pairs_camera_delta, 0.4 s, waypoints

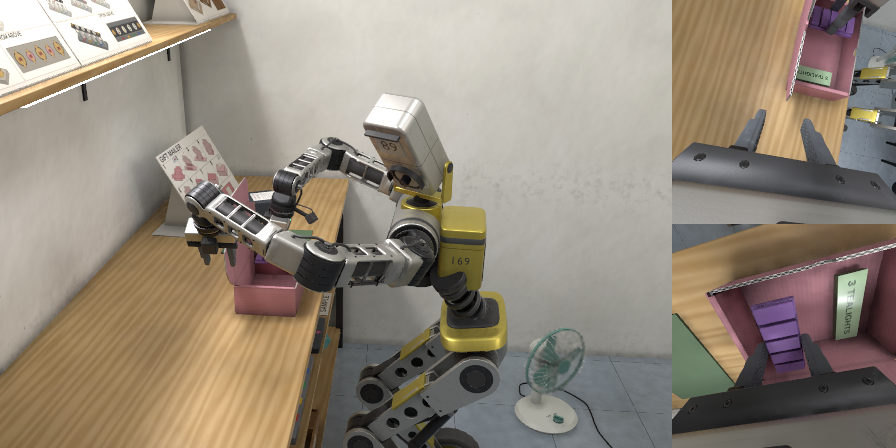R -165 81 1856, -17 90 39, -9 38 -92, 47. L -268 82 1574, 3 64 76, 100 5 -8, 49. Base. Camera 863, 0 -93 -37

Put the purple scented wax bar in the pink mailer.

R: position x=-3 y=+65 z=+27 rotation rx=-0.3 ry=-0.1 rz=+0.3 grip=-4 | L: position x=+0 y=+0 z=+0 | base forward=+0 left=+0 turn_left=+0.0
